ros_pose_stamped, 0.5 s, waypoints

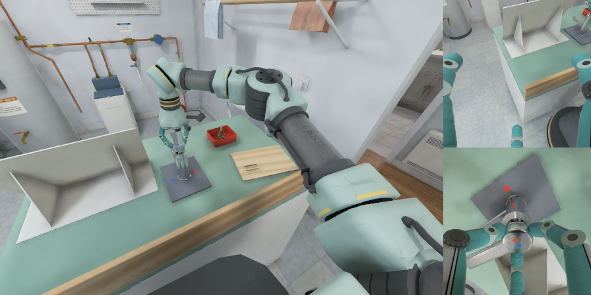R 612 -99 173, 0 0 -100, -53 85 0, 35, tips 0 -25 145, 22 12 146, -23 13 146. L 212 502 330, 82 -26 -51, -4 -92 40, 142, tips 0 82 147, 71 -41 147, -71 -41 147. Base. Head -25 39. Camera 104 -34 555, 71 -33 -63, -42 -91 0
right_pose: {position: {x: 0.6122, y: -0.0994, z: 0.1726}, orientation: {x: 0.276, y: -0.961, z: 0.000, w: 0.001}}
right_gripper: {position: 0.0348}
right_thumb: {thumb_x: 0.0000, thumb_y: -0.0249, thumb_z: 0.1453}
right_index: {index_x: 0.0215, index_y: 0.0123, index_z: 0.1456}
right_middle: {middle_x: -0.0231, middle_y: 0.0130, middle_z: 0.1458}
left_pose: {position: {x: 0.2120, y: 0.5018, z: 0.3302}, orientation: {x: 0.864, y: 0.078, z: 0.459, w: 0.189}}
left_gripper: {position: 0.1421}
left_thumb: {thumb_x: 0.0000, thumb_y: 0.0820, thumb_z: 0.1466}
left_index: {index_x: 0.0711, index_y: -0.0410, index_z: 0.1465}
left_middle: {middle_x: -0.0711, middle_y: -0.0410, middle_z: 0.1465}
base: {forward: 0.0000, left: 0.0000, turn_left: 0.000}
head: {pan: -0.430, tilt: 0.673}

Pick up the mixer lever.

right_pose: {position: {x: 0.6121, y: -0.0995, z: 0.1674}, orientation: {x: 0.276, y: -0.961, z: 0.000, w: 0.000}}
right_gripper: {position: 0.0200}
right_thumb: {thumb_x: 0.0000, thumb_y: -0.0006, thumb_z: 0.1327}
right_index: {index_x: -0.0107, index_y: -0.0057, index_z: 0.1242}
right_middle: {middle_x: 0.0100, middle_y: -0.0061, middle_z: 0.1243}
left_pose: {position: {x: 0.2116, y: 0.5021, z: 0.3301}, orientation: {x: 0.864, y: 0.078, z: 0.460, w: 0.189}}
base: {forward: 0.0000, left: -0.0002, turn_left: 0.000}
